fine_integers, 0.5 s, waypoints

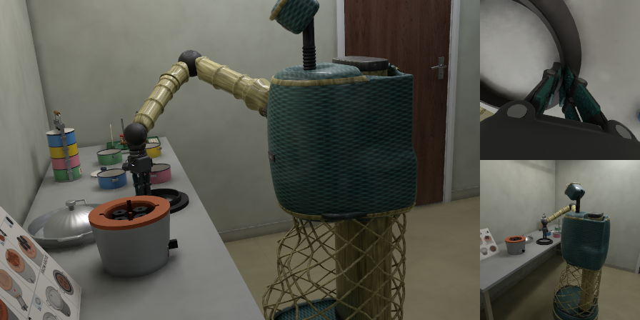R 627 -315 33, 0 0 -100, 47 -88 0, 9. Base. Camera 686 1503 639, -23 -93 -27, -96 26 -8
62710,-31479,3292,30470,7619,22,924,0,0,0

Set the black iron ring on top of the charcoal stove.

64484,-19787,18588,30934,5450,75,0,2,1,-1
